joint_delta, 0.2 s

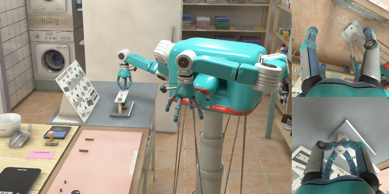R joints -48 22 85 89 -130 106 72, -214 -679 120, -1 -1 -100, 91 42 -1, 22, tips 0 -17 122, 17 0 122, 0 18 122, -18 0 122. L joints 93 29 -66 92 -83 97 -8, 418 24 330, 0 0 -100, 0 -100 0, 126, tips 0 73 123, 73 0 123, 0 -73 123, -73 0 123. Torso joints 586. Base. Camera 1643 571 902, -81 -47 -35, -51 86 0

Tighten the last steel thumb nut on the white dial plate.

R500505500496500503781485t500512494i483500490m499482490r520500489 L500500500499500500500500 B500500500
